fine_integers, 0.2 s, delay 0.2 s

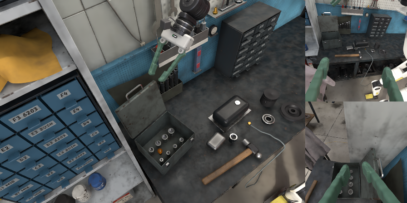R 527 -704 448, 72 11 -68, 28 -95 14, 30. L 466 86 489, -25 -85 -47, -96 29 -2, 124. Camera 756 -269 950, -24 -55 -80, -84 54 -12
52742,-70362,44791,28218,5049,12399,2976,46644,8583,48919,12806,-17434,7854,12400

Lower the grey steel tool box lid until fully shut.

58694,-76328,39557,26623,4556,11395,2976,46652,8593,48918,12794,-17425,7854,12400
